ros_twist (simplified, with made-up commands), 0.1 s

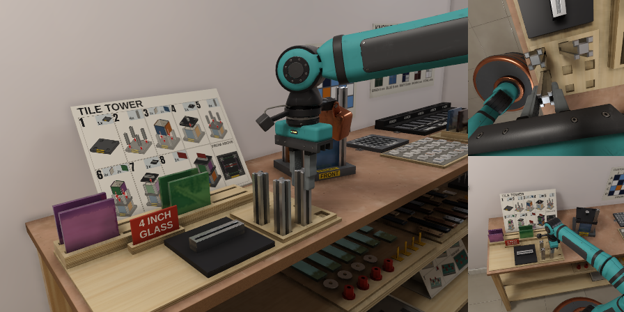R 398 270 109, 0 0 -100, 98 19 0, 24. Base. Camera -189 708 371, 87 -42 -27, -45 -89 -5

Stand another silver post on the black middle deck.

twist: {linear: {x: 0.023, y: -0.022, z: 0.141}, angular: {x: 0.00, y: 0.00, z: 0.00}}
gripper: {position: 0.000}
cmd_vel: {linear: {x: 0.000, y: 0.000}, angular: {z: 0.00}}
